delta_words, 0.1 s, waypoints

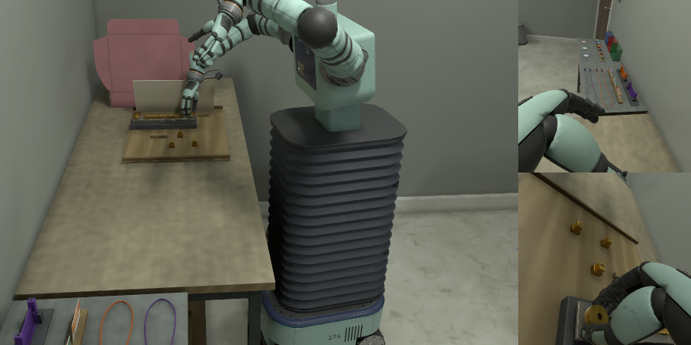R -230 797 2007, 0 100 0, -45 0 -89, 20, tips 13 21 105, 18 54 106, 4 54 106. L -151 402 1440, -78 63 -4, -24 -24 94, 81, tips 13 10 103, 18 -89 104, 3 -89 105. Base. Camera 860, 1 46 89, 100 -2 0

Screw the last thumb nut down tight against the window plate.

R right 2 down 2 near 1 cw 29 close 17t500512497i500494498m500498498 L near 1 tipaway 0 B500500500
